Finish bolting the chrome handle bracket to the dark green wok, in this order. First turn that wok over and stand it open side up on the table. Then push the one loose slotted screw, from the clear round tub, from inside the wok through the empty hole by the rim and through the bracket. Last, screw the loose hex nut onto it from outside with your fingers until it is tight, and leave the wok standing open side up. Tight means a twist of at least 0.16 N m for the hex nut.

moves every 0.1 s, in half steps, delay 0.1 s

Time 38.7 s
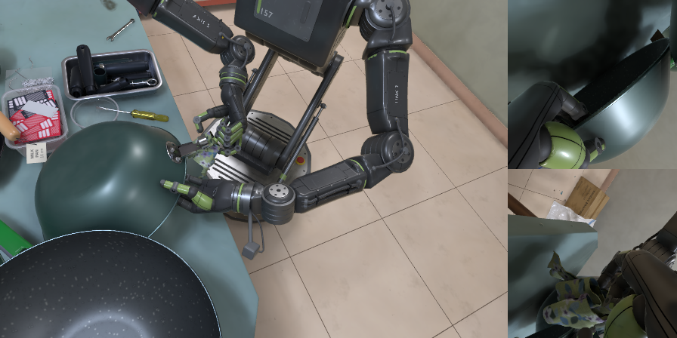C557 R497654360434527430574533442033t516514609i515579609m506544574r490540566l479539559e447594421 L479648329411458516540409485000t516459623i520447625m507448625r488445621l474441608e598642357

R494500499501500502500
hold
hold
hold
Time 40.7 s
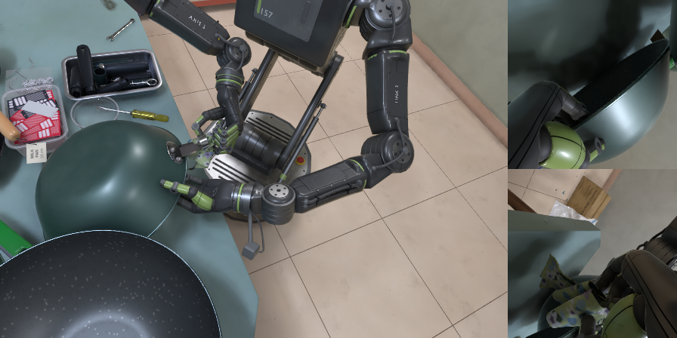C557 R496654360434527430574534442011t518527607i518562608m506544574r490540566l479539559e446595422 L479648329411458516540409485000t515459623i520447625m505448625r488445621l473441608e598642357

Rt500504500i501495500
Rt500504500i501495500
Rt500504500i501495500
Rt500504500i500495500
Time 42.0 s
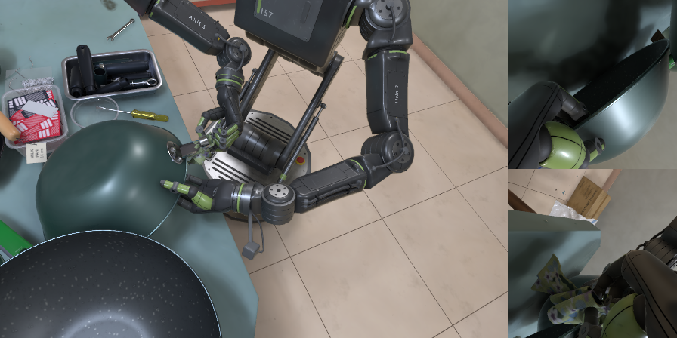C557 R496654360433527430574534442000t518537607i520551608m507544572r490540564l479539558e446595422 L479648329411458516540409485000t515459623i520447625m505448625r488445621l473441608e598642357

Ri503485489m500500497r500500497l501500498
Rm500500497r500500497l500500498
Rm500500497r500500497l500500498
Rm500500497l500500498
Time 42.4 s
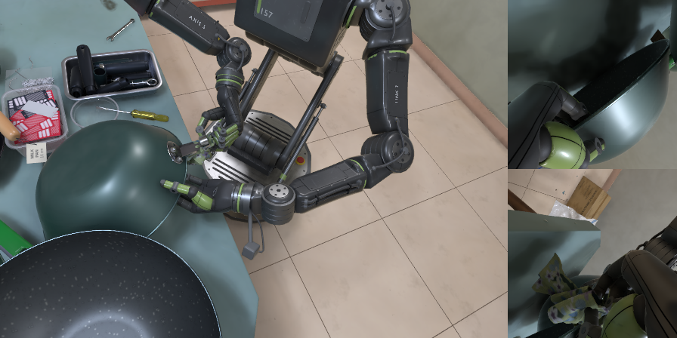C557 R496654360433527430574534442000t518537606i519551608m507544568r490540561l479539555e446595422 L479648329411458516540409485000t515459623i520447625m505448625r488445621l473441608e598642357

Rm500500497r500501497l500501498
Rm500500497l500501498
Rm500501498
Rm500501498r499501499l500501499
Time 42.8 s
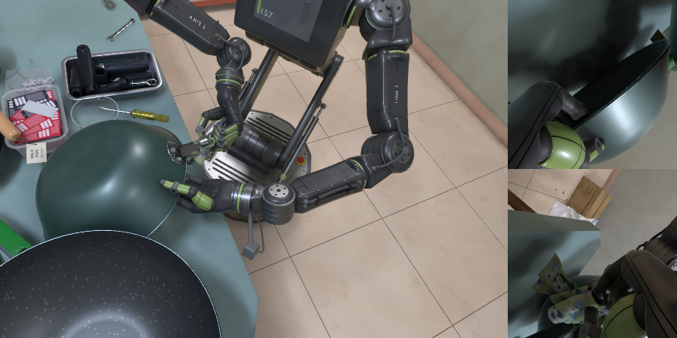C557 R496654360433527430574534442000t518537606i519551608m507544564r491541557l479540552e446595422 L479648329411458516540409485000t515459623i520447625m505448625r488445621l473441608e598642357

hold
R501498504r499501499l500501499
R505496506r500502499
R510494510
R515492514
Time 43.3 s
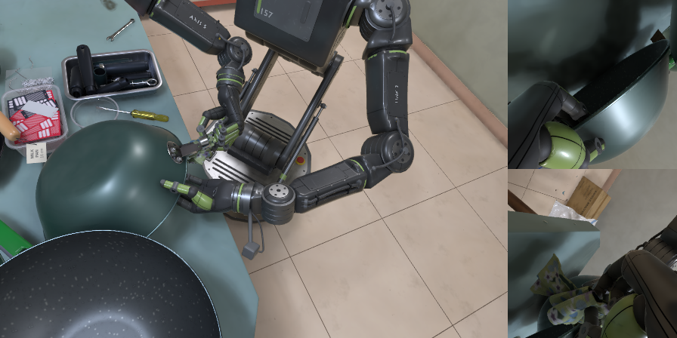C557 R497654360434527430574534442000t518537606i519551608m507545562r490543556l478542551e446595422 L479648329411458516540409485000t515459623i520447625m505448625r488445621l473441608e598642357

R518492514497500500500
R519492516
R519492518
R520492520
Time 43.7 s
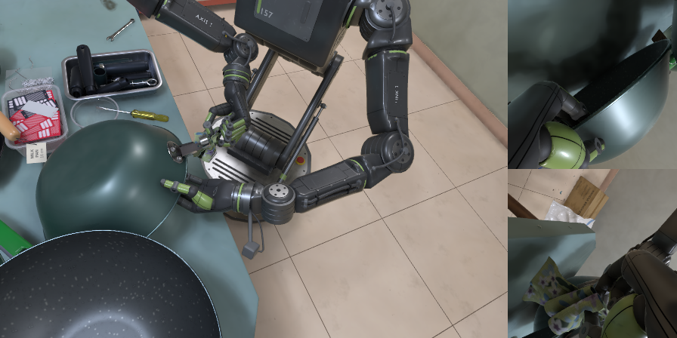C557 R500652363434526430574533442000t518537607i519551608m507545562r490543556l478542551e448595420 L479648329411458516540409485000t515459623i520447625m505448625r488445621l473441608e598643357

R520490517e508510491 Lt506466481m500513493
R515492514e504518495
R510494510e499522498
Lm502510495
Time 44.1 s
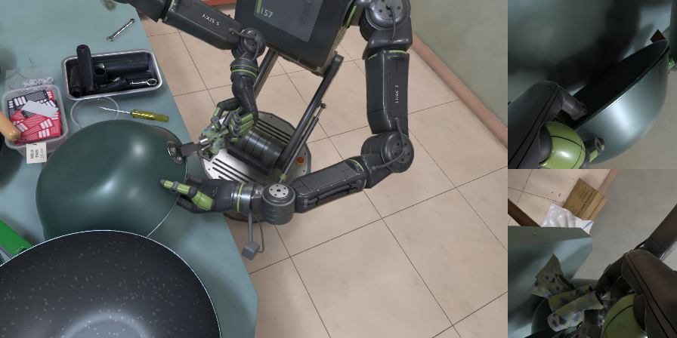C557 R504651366434526430574533442000t518537606i519551608m507545562r490543556l478542551e450597418 L479648329411458516540409485000t515459623i519447625m502448625r488445621l473441608e598642357

R501498504
hold
Lm501512494l499503500
hold
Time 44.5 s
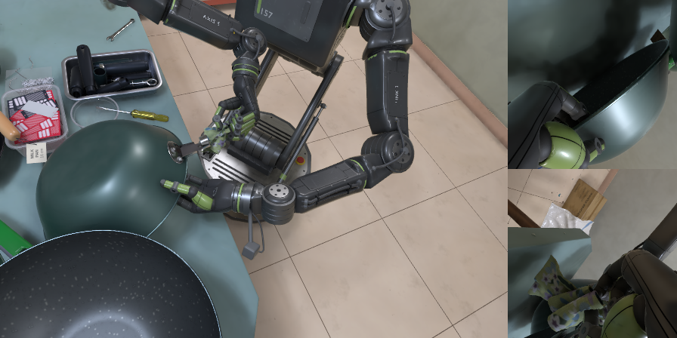C557 R505651366434526430574533442000t518537606i519551608m507545562r490543556l478542551e450599418 L479648329411458516540409485000t515459623i519447625m504448625r488445621l473441608e598642357

hold
Lm503510494l500504499
hold
R498496504500494500500
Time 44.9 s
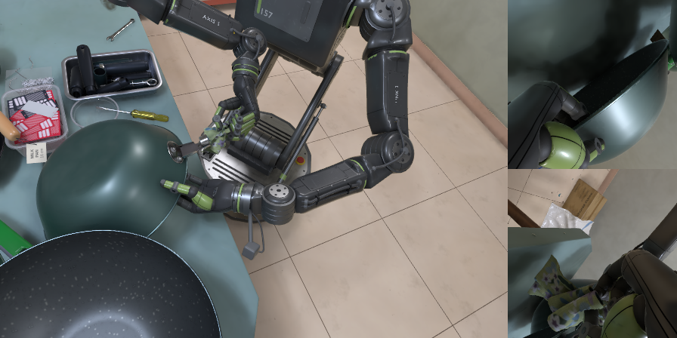C557 R505651366434526430574533442000t518537606i519551608m507545562r490543556l478542551e450599418 L479648329411458516540409485000t515459623i519447625m504448625r488445621l472442608e598642357

R494492509500486500500 Lm500512493l500504499
R489488516500478500500
R484486519500470500500
R481484522500466500500 Lm504509495
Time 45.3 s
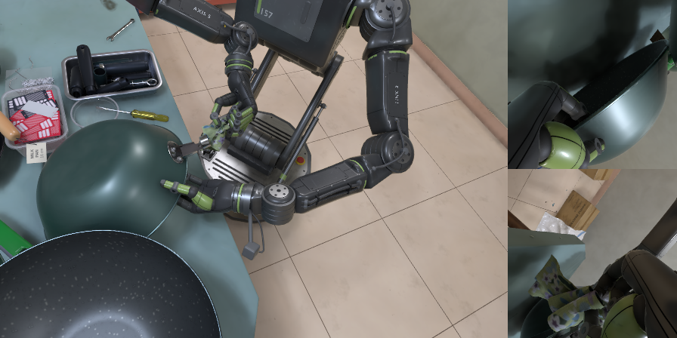C557 R504649367443526422581534452000t518537606i519551608m507545562r490543556l478542551e445596423 L479648329411458515540410485000t515459623i519447625m501448625r487445621l472442608e598643357

R482484523500464500500
R480484523499464498500e443474583
R472482523500464497500e445474597 Lt505466481m501513493l500504499
R468482524502462499500
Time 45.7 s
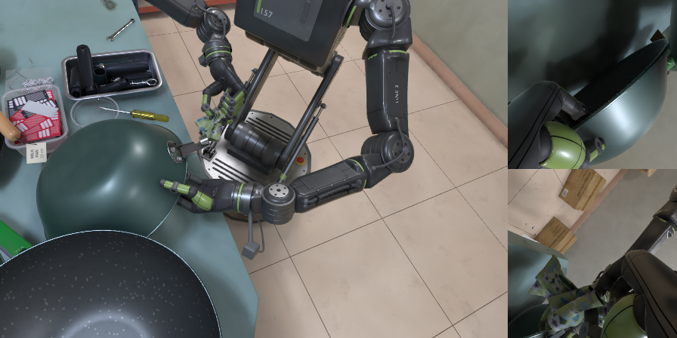C557 R500646371466526410591533475000t518537606i519551608m507545562r490543556l478542551e432591439 L479648329411458516540409485000t516459623i520447625m505448625r488445621l472442608e598642357

R461482525500462500500
R458482524500464500500
R458482524502464499500
R457480523502464499500
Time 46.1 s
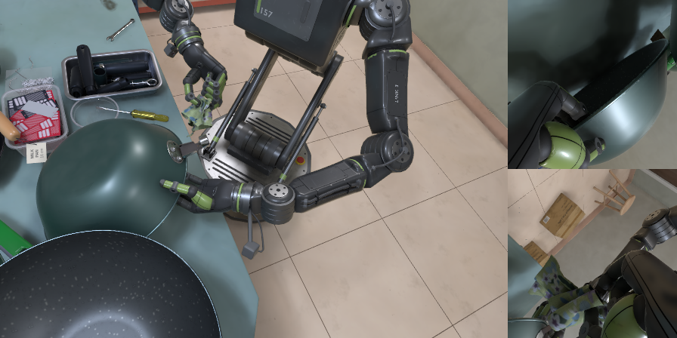C557 R492642376492526404594534502000t518537606i519551608m507545562r490543556l478542551e423587463 L479648329411458516540409485000t516459623i520447625m505448625r488445621l472443608e598642357

R455482524502464499500
R449484526502468499500
R442486529500476500500
R436488531500484500500e495524566 Ll501505499
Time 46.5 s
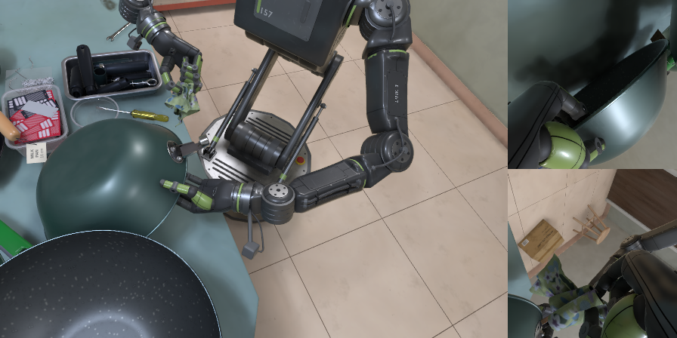C557 R482639382516526405591533525000t518537606i519551608m507545562r490543556l478542551e421586480 L479648329411458516540409485000t516459623i520447625m505448625r488445621l472443608e598642357

R430490533502490499500e494546572
R425492537e499554568
R422494536501498502500e504546562
R422496536e507544552
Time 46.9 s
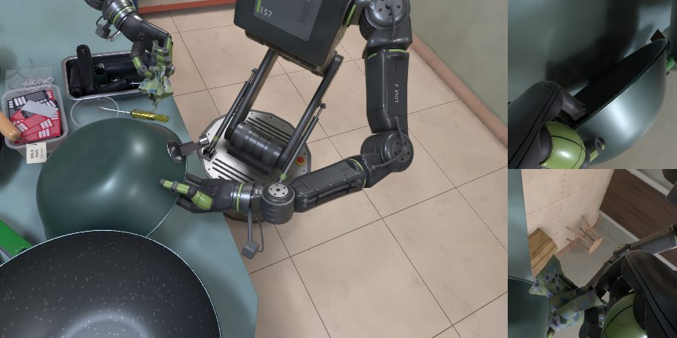C557 R465637390523526406589533531000t518537606i519551608m507545562r490543556l478542551e421594496 L478648329411458516540409485000t516459623i520447625m505448625r488446621l473443609e598642357

R423496538500502500500e510538550
R427498540502506499500
R430502543500510500500
R433504543500514500500
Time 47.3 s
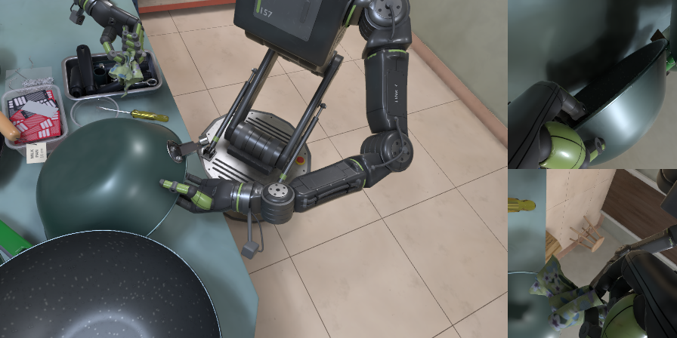C557 R448637398520526406590533528000t518537606i519551608m507545562r490543556l478542551e423602508 L478648329411458516540409485000t516459623i520447625m505448625r488446621l473443609e598642357

R433504543501514502500
R439504539501512502500
R449504531500510500500
R466502521500508500500
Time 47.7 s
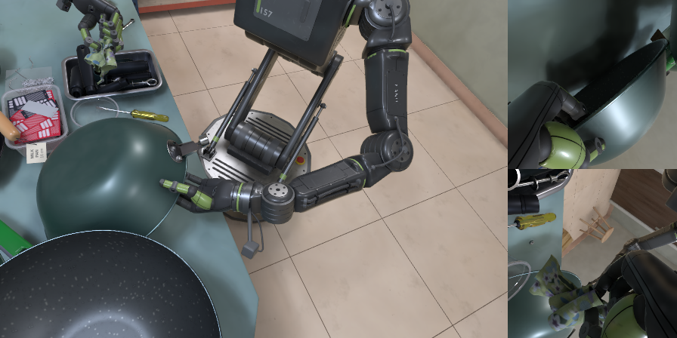C557 R433638408511526404592533519000t518537606i519551608m507545562r490543556l478542551e428607518 L478648329411458516540409485000t516459623i520447625m505448625r488446621l473443609e598642357

R487500510
R500498503
hold
hold
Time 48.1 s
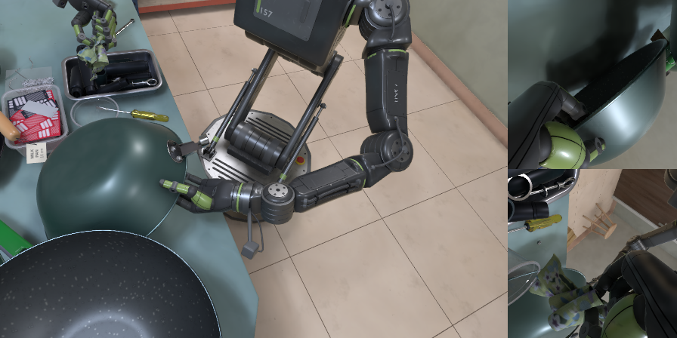C557 R429639410508526404593533517000t518537606i519551608m507545562r490543556l478542551e429608520 L478648329411458516540409485000t516459623i520447625m505448625r488446621l473443609e598642357

hold
Lt504466482i500520490l501505498
R506496498
hold
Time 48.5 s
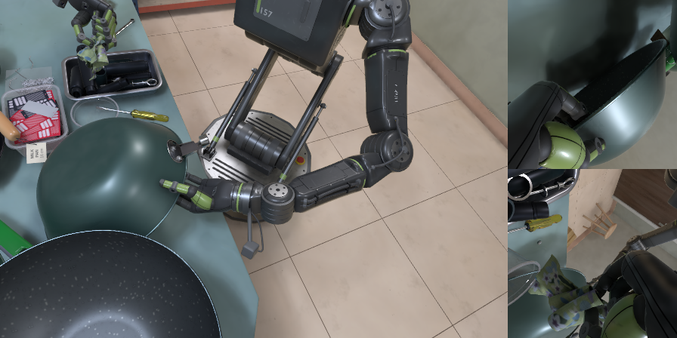C557 R429639410508526404593533517000t518537606i519551608m507545562r490543556l478542551e429608520 L478648329411458516540409485000t516459623i520447625m505448625r488446620l473444608e598642357

hold
hold
L514488515498498497500
L527480530494492495500
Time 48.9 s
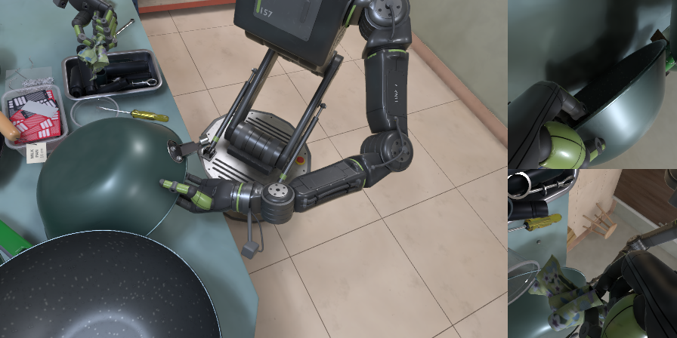C557 R430638409508526404593533517000t518537606i519551608m507545562r490543556l478542551e429608520 L479648329410458515540409486000t516459624i520447625m505448625r488446620l473444608e598642357

L543472540491488492500
L551464547489488488500
L557458542489488488500
L559456535490492487500
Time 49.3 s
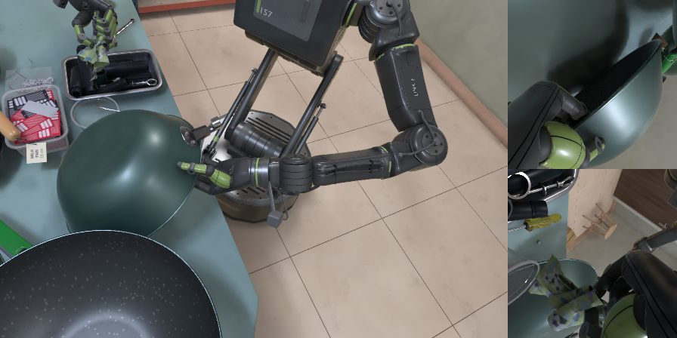C557 R430638409508526404593533517000t518537606i519551608m507545562r490543556l478542551e429608520 L488642338407466510534406498000t516458623i520446625m505448625r488446620l473445608e612634355

L562452523492496483500
L563450510493498480500t503468482i499522489m500513492l502503499
L564446499496500478500
L563444490498504477500e542450516
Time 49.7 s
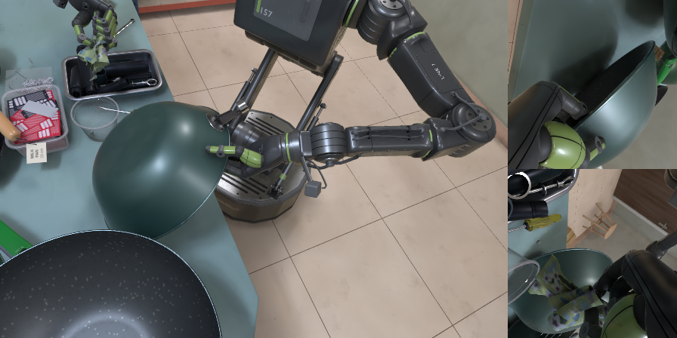C557 R430638409508526404593533517000t518537606i519551608m507545562r490543556l478542551e429608520 L501633341403479508521402506000t516458623i521446625m503448625r488447620l474446607e626617355

L558440484495506474500i498522489m502509495r500502500l501501500
L554440482496506471500
L548442481496508471500
L541444481494510472500t502468482m502511494r500503499l500501499
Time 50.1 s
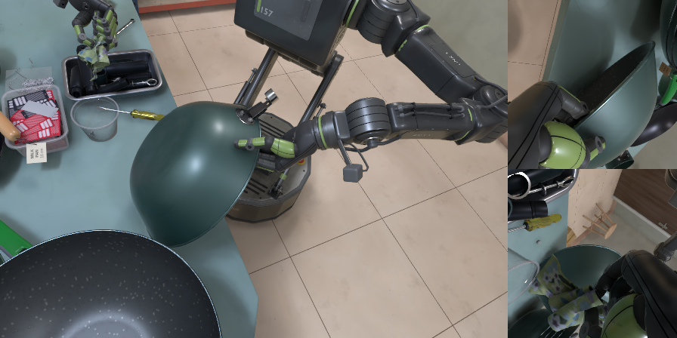C557 R430638409508526404593533517000t518537606i519551608m507545562r490543556l478542551e429607520 L514622338401500512501400509000t517458623i521446626m503448625r488447621l474446608e633606358

L531454484495510476500
L519464488496508481500
L511480494499504488500t501468482m500514492
hold
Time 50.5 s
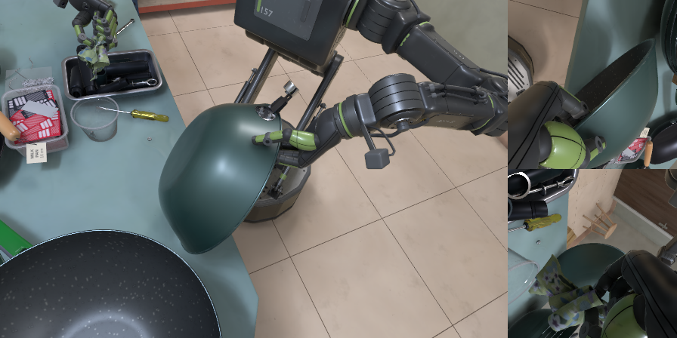C557 R430638409508526404593533517000t518537606i519551608m507545562r490543556l478542551e429607520 L520614335403518518485402514000t517458623i521446626m505448625r487447621l474446607e631600357

hold
Lm501512493l500501500
hold
L490494500498504497500m499514491
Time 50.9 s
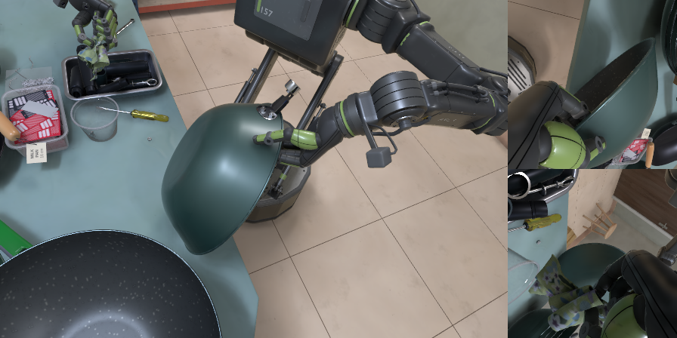C557 R430638409508526404593533517000t518537606i519551608m507545562r490543556l478542551e429607520 L520614335403518518484402513000t517458623i522446625m508448625r487447621l474446608e630599357

L472486499497510490500i497521489m497517489r501504499
L450480500495516484500
L434478502493520480500m499514491
L428478507490522477500t501466481i496520490m501511493r501505498l499498501e399458476
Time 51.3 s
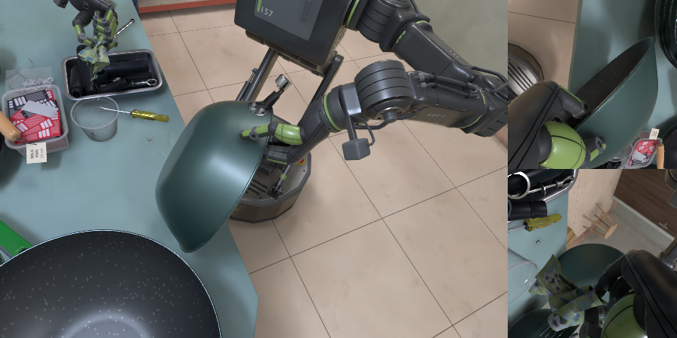C557 R430638409508526404593533517000t518537606i519551608m507545562r490543556l478542551e429607520 L512611335407527526477404518000t517459624i523446625m504449624r488448621l474446608e622597353

L427480513489524476500e390454483
L430484520488526477500i496519491m500513492e394458492
L432488526486526478500m499515491
L437490533486526478500i496519490m499514491
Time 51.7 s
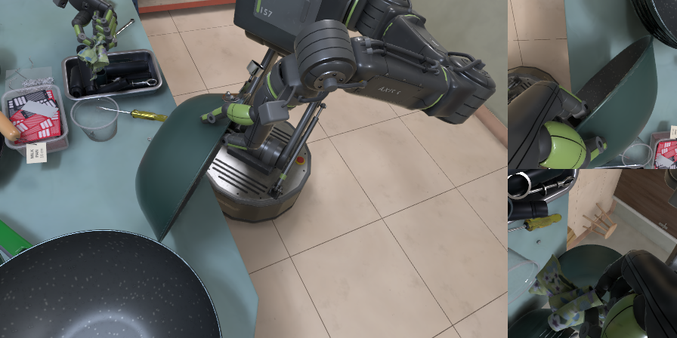C557 R429638409508526404593533517000t518537606i519551608m507545562r490543556l478542551e429608520 L496608339421546540465412532000t518459624i523446625m505449624r488449621l473444608e598587350

L440494540484526479500t500466481i496520490m501510494
L447498545484526482500
L452500549484528482500
L458504554482528483500t499466481m503507496
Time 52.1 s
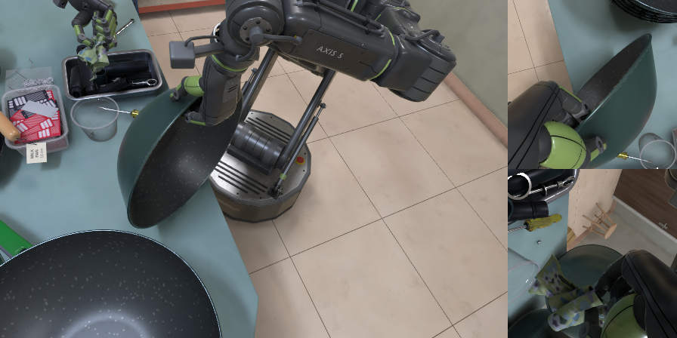C557 R429638409508526404593533517000t518537606i519551608m507545562r490543556l478542551e429608520 L483608349438562548461423550000t518459624i523447625m502450624r488450621l473444609e578581353

L463506558484528485500e439476529
L469508561482526486500
L474510565482526486500m502510494
L479512568480528487500
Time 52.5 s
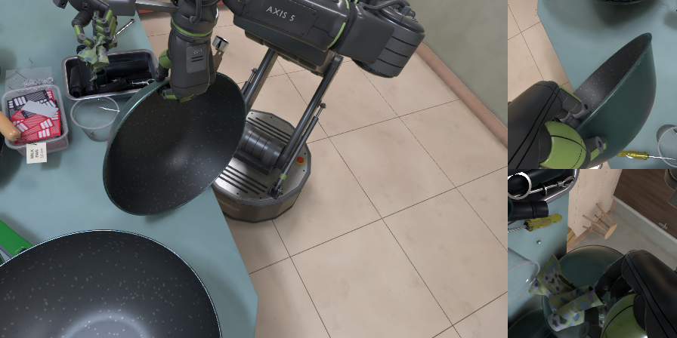C557 R430638409508526404593533517000t518537606i519551608m507545562r490543556l478542551e429608520 L476611362457576549465436568000t518459624i523446625m504449624r488449621l473444609e564576359

L483512570479528488500m500512493
L491514574479526488500m499514492
L498518577479526488500m498515491
L502524576476526488500e470482530
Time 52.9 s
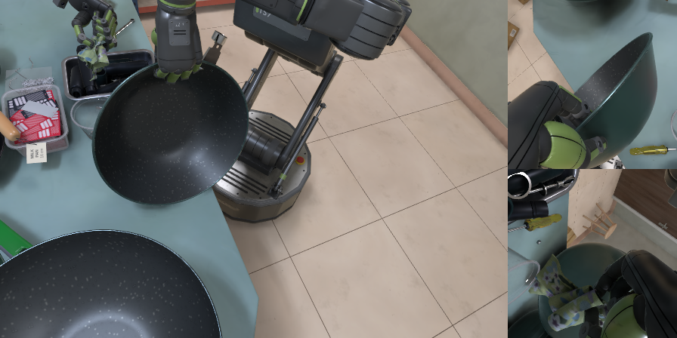C557 R429638409508526404593533517000t518537606i519551608m507545562r490543556l478542551e429608520 L473616378475587543475451584000t518459624i523446625m505449624r488449621l473444609e555573365

L507524575476526491500m501510494r500505497e470480533
L508524574476524491500e468482534
L508524574474522492500e463484541
L508522567475520494500e463484543
